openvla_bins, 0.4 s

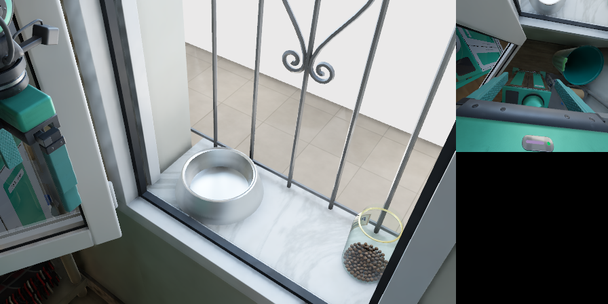R -276 39 650, -1 72 69, 80 42 -42, 128. Camera 840, 1 -72 -69

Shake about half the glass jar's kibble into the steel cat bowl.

144 142 127 132 137 126 255
